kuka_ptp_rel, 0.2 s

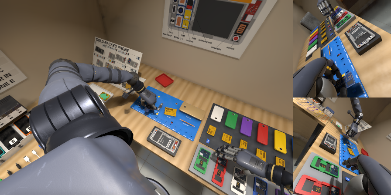R joints 26 25 -35 85 84 -76 -73, 460 -65 90, -4 26 -97, -13 96 26, 96, tips 15 -12 123, 21 106 124, 4 106 125, -13 107 122, -28 104 102. L joints 3 74 -35 90 115 -45 -86, 389 404 54, 4 0 -100, -37 93 -1, 13, tips 17 -27 106, 17 -66 107, 7 -43 68, -10 -41 60, -21 -40 54. Torso joints 815. Base. Head 51 51. Camera 98 60 716, 39 49 -78, 78 -62 0

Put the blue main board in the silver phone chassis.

L: PTP_REL {A1 -1.53, A2 1.20, A3 -2.59, A4 9.10, A5 -6.63, A6 6.85, A7 9.10}
L: GRIP(8.9)
